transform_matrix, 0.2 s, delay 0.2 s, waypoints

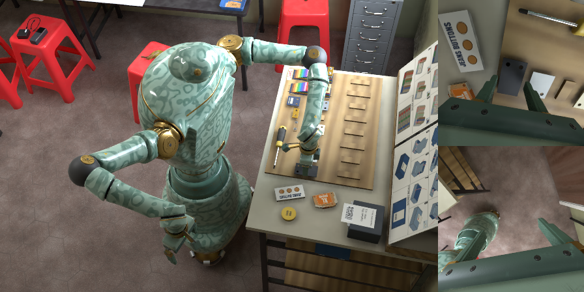R 317 -474 228, 0 0 -100, 0 -100 0, 110. L 491 89 46, 0 0 -100, -29 96 0, 56. Base. Camera 871 -901 1701, -36 45 -82, 85 51 -9
right matrix: 1.000 0.000 -0.001 0.317 0.000 -1.000 0.000 -0.474 -0.001 0.000 -1.000 0.228; gripper: 0.110
left matrix: -0.957 -0.289 0.002 0.491 -0.289 0.957 -0.002 0.089 -0.001 -0.003 -1.000 0.046; gripper: 0.056
base: 0.000 0.000 0.000

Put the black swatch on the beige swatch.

right matrix: 1.000 0.000 0.000 0.317 0.000 -1.000 0.000 -0.474 0.000 0.000 -1.000 0.228
left matrix: -0.958 -0.288 0.002 0.491 -0.288 0.958 -0.003 0.089 -0.001 -0.003 -1.000 0.038
